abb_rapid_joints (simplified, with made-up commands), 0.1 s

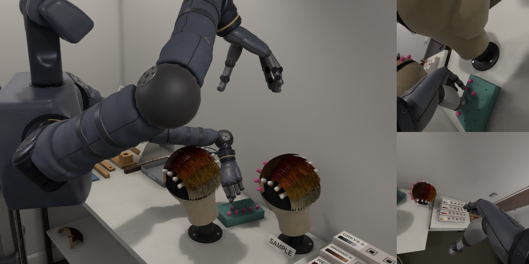R joints 130 40 -84 100 94 -97 60, 487 -148 618, 0 0 -100, 100 0 0, 96, tips 15 -12 123, 21 106 124, 4 106 125, -13 107 122, -28 104 102. L joints 47 32 -39 50 90 -79 -115, 608 271 81, 28 -9 -96, 29 96 -1, 6, tips 15 -32 124, 16 -62 125, 7 -43 74, -10 -40 66, -21 -40 60. Torso joints 755. Base. Camera 189 -1001 849, 20 91 -36, 98 -21 3
T_ROB_R: MoveAbsJ [130.3,39.7,-84.2,99.7,93.9,-97.4,60.5], v10, fine, tool0;
T_ROB_R: g_MoveTo 96.0;
T_ROB_R: Set_thumb [14.9,-12.0,123.1];
T_ROB_R: Set_index [21.1,105.6,124.2];
T_ROB_R: Set_middle [3.9,106.3,125.3];
T_ROB_R: Set_ring [-12.5,106.7,121.6];
T_ROB_R: Set_little [-28.1,104.4,102.2];
T_ROB_L: MoveAbsJ [47.0,32.1,-39.3,49.6,89.5,-79.4,-115.3], v10, fine, tool0;
T_ROB_L: g_MoveTo 5.6;
T_ROB_L: Set_thumb [14.9,-32.0,124.0];
T_ROB_L: Set_index [15.5,-61.9,125.3];
T_ROB_L: Set_middle [6.6,-43.3,74.1];
T_ROB_L: Set_ring [-9.7,-40.3,65.7];
T_ROB_L: Set_little [-21.0,-39.5,59.6];
Set_torso [754.6];
Set_base [0.0,0.0,0.0];

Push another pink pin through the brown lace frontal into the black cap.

T_ROB_L: MoveAbsJ [46.7,31.5,-39.5,48.1,88.9,-78.5,-116.0], v60, fine, tool0;
T_ROB_L: g_MoveTo 5.8;
T_ROB_L: Set_thumb [14.7,-31.9,124.0];
T_ROB_L: Set_index [15.5,-61.8,125.3];
T_ROB_L: Set_middle [6.6,-43.4,74.2];
T_ROB_L: Set_ring [-9.7,-40.3,65.5];
T_ROB_L: Set_little [-21.2,-39.5,59.3];
